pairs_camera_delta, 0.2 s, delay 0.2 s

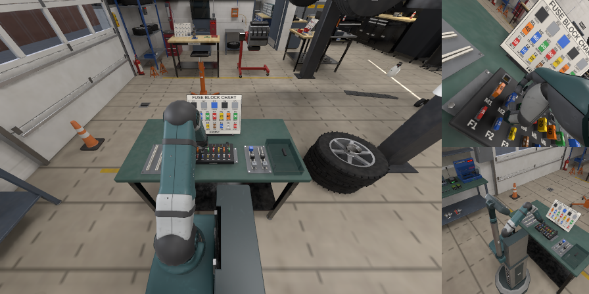R -121 17 1011, 0 69 73, 2 -73 69, 15, tips 17 26 107, 19 68 109, 7 45 63. Base. Head -90 47. Camera 817, 0 -69 -73

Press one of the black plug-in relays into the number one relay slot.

position x=-7 y=+5 z=-30 rotation rx=+0.0 ry=-0.4 rz=-0.4 grip=+8 thumb thumb_x=+0 thumb_y=-5 thumb_z=-1 index index_x=-2 index_y=+5 index_z=-1 middle middle_x=+0 middle_y=+0 middle_z=+7 | base forward=+0 left=+0 turn_left=+0.0
